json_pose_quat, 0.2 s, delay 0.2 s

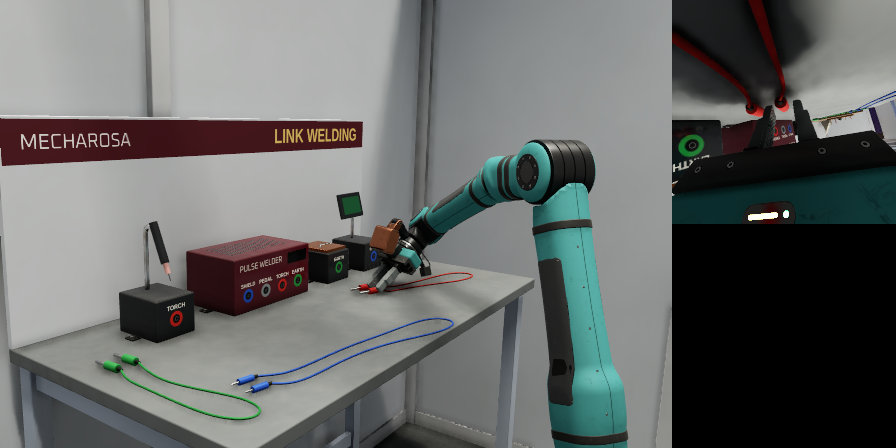R 711 -143 22, 13 76 -63, -99 16 0, 26. Base. Camera -324 1033 452, 70 -69 -17, -70 -71 2
{"arm": {"position": [0.711, -0.143, 0.022], "rotation": [0.327, -0.584, 0.689, 0.278], "gripper": 0.026}, "base": [0.000, 0.000, 0.000]}

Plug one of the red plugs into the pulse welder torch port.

{"arm": {"position": [0.711, -0.142, 0.018], "rotation": [0.326, -0.585, 0.690, 0.276]}}
